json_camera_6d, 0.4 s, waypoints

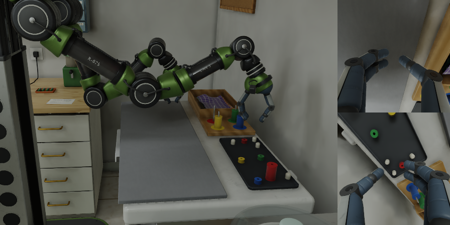R 292 13 1131, -4 94 34, -92 -17 36, 37, tips 0 -27 145, 12 27 146, -12 26 147. L 17 -57 1445, -2 94 34, 99 -3 13, 19, tips 0 18 145, 12 -17 146, -12 -17 146. Base. Camera 513, 2 -94 -34
{"right": {"position": [0.292, 0.013, 1.131], "rotation": [-0.395, 0.301, -0.868, -0.918, -0.174, 0.357], "gripper": 0.037, "thumb": [0.000, -0.027, 0.145], "index": [0.012, 0.027, 0.146], "middle": [-0.012, 0.026, 0.147]}, "left": {"position": [0.017, -0.057, 1.445], "rotation": [-0.130, -0.337, 0.932, 0.991, -0.026, 0.129], "gripper": 0.019, "thumb": [0.000, 0.018, 0.145], "index": [0.012, -0.017, 0.146], "middle": [-0.012, -0.017, 0.146]}, "base": [0.000, 0.000, 0.000]}

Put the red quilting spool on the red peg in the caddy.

{"right": {"position": [0.300, 0.084, 0.973], "rotation": [-0.394, 0.302, -0.868, -0.918, -0.160, 0.362], "gripper": 0.038, "thumb": [0.000, -0.028, 0.145], "index": [0.012, 0.026, 0.146], "middle": [-0.012, 0.027, 0.147]}, "left": {"position": [0.017, -0.057, 1.445], "rotation": [-0.130, -0.339, 0.932, 0.991, -0.025, 0.129], "gripper": 0.019, "thumb": [0.000, 0.018, 0.145], "index": [0.012, -0.017, 0.146], "middle": [-0.012, -0.017, 0.146]}, "base": [0.000, 0.000, 0.000]}
